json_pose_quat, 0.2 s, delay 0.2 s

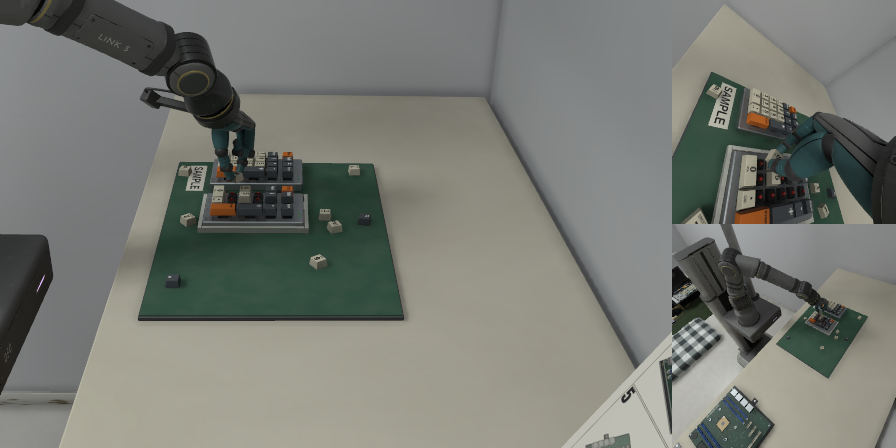R 440 234 65, -1 -1 -100, 57 82 -2, 3, tips 13 28 104, 13 51 105, 6 37 53. Base. Camera 520 -911 607, 5 87 -48, 100 -4 3
{"arm": {"position": [0.440, 0.234, 0.065], "rotation": [0.001, -0.297, -0.955, 0.008], "gripper": 0.003, "thumb": [0.013, 0.028, 0.104], "index": [0.013, 0.051, 0.105], "middle": [0.006, 0.037, 0.053]}, "base": [0.000, 0.000, 0.000]}

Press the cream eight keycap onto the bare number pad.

{"arm": {"position": [0.474, 0.213, 0.059], "rotation": [-0.001, -0.008, -1.000, -0.001], "gripper": 0.000, "thumb": [0.014, 0.039, 0.101], "index": [0.014, 0.042, 0.102]}}
